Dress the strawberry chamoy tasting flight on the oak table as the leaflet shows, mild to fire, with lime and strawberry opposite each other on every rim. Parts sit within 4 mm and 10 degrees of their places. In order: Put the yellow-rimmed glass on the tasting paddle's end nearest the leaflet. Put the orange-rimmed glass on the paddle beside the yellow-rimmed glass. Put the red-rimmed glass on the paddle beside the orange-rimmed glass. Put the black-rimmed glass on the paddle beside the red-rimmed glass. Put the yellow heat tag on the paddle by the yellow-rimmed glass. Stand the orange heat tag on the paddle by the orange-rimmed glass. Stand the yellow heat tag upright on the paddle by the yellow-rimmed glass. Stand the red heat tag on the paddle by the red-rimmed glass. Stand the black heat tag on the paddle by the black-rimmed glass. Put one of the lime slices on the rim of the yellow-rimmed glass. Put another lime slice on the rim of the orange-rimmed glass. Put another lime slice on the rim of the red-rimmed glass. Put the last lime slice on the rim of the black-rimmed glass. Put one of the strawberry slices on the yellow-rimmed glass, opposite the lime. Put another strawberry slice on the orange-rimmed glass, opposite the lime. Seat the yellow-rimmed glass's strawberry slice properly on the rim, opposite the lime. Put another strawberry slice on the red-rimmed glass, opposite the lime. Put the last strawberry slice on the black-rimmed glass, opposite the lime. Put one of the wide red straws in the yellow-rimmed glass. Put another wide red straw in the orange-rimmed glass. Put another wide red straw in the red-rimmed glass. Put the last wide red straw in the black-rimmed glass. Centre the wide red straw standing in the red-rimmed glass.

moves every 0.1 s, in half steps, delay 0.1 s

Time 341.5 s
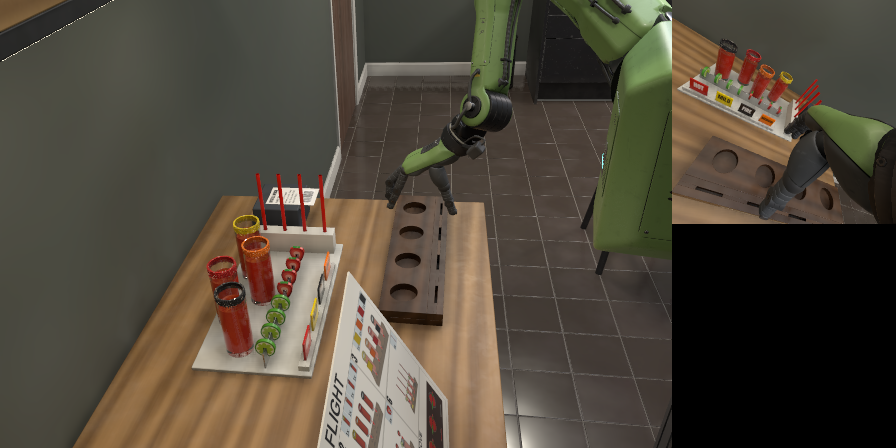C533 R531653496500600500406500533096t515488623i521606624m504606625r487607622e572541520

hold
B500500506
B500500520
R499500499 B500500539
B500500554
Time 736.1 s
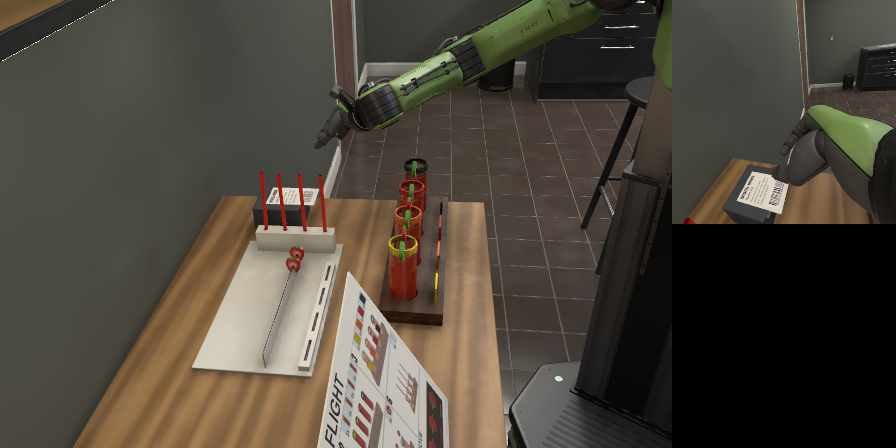C533 R483641552433573517516492598009t515529625i515564626m507543574r490540566e562609570

B529501523
R495502492 B543502537
B552502544
R496502488 B553502542
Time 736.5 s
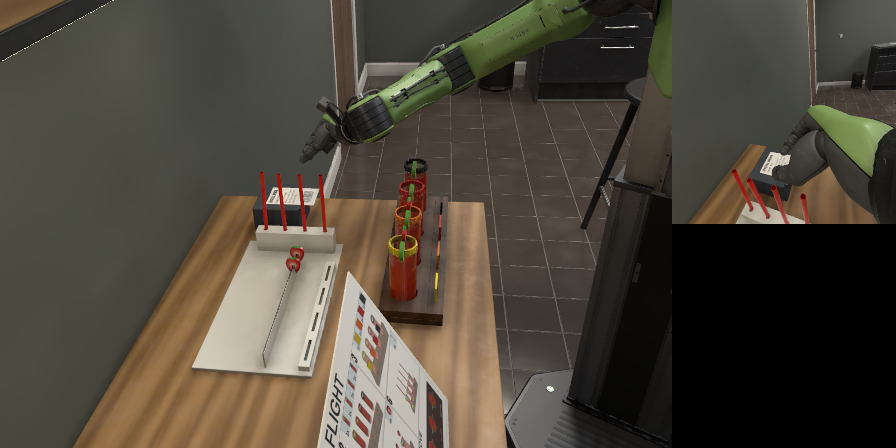C533 R473641529432573511509493599009t515530625i515564626m507543574r490540566e553609556

B546502537
B533501527
B516501512
R505498509
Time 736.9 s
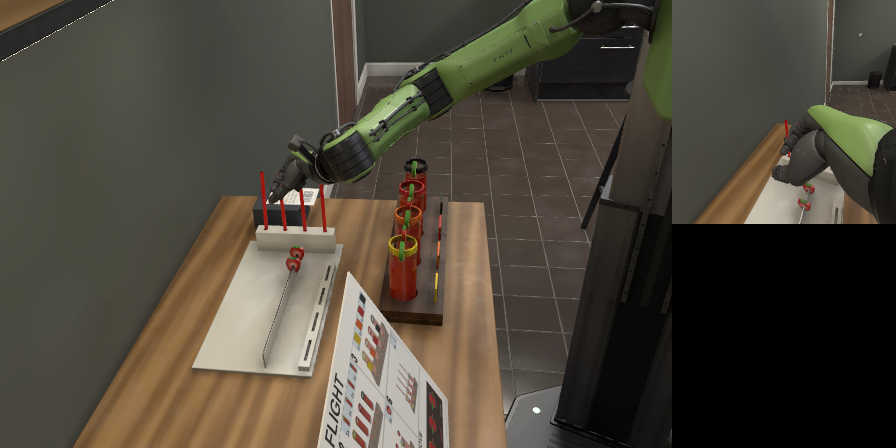C533 R462642496432573506500492600009t515530625i515564626m507543574r490540566e538609529

hold
hold
hold
hold
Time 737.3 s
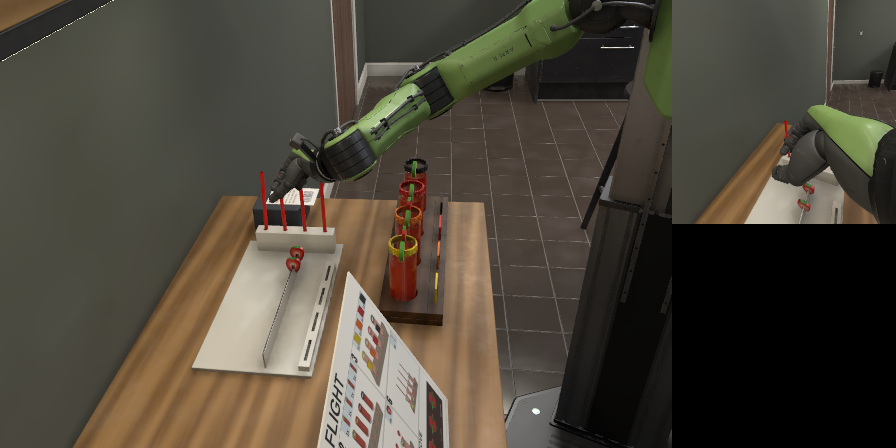C533 R462641498432573505500493600009t515530625i515564626m507543574r490540566e537609528

hold
hold
hold
hold
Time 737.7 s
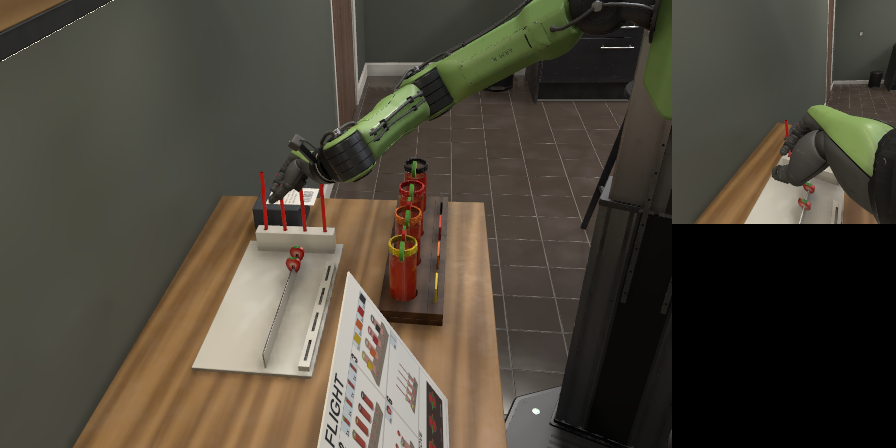C533 R462641497432573505500492600009t515530625i515564626m507543574r490540566e537609528

hold
R502524502499504494500 B500500500
R503552510497508488500
R505582514496514482500
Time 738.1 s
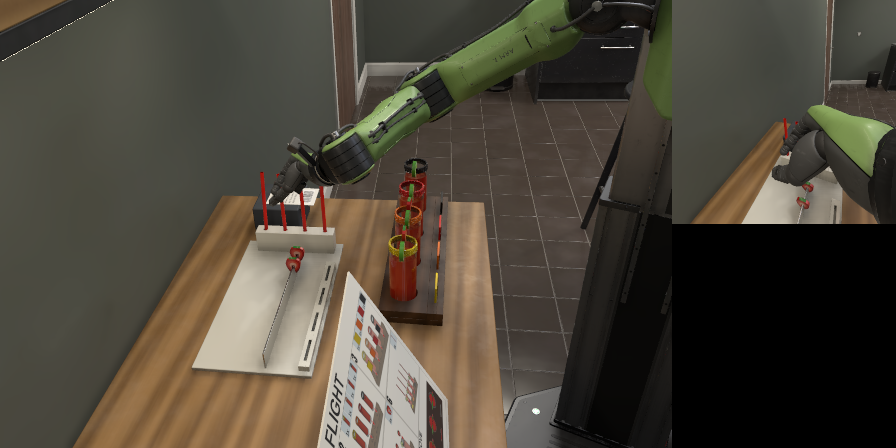C533 R462645498434575506501493600009t515530625i515564626m507543574r490540566e538610528

R507598517496516478500
R511614517496518474500
R514618517494518473500
R513610515494514473500
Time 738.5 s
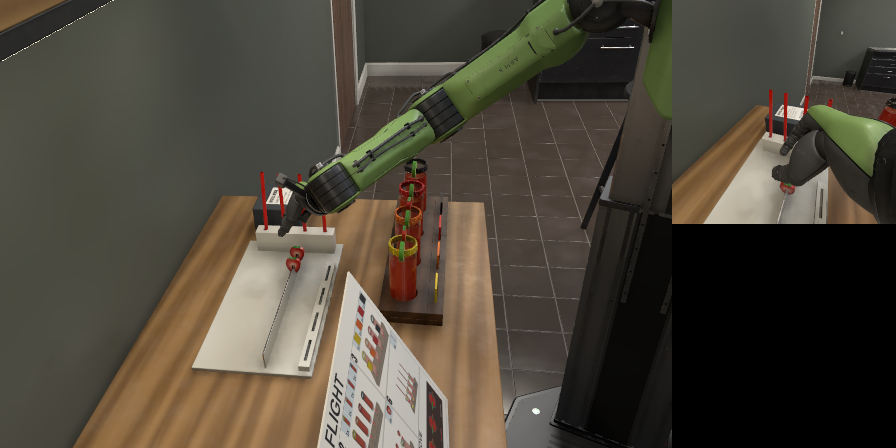C533 R464666502448585511512495599009t515530625i515564626m507543574r490540566e541617520

R511592511496510474500
R506566505496506476500
R500542500498502482500
R498520500499500490500
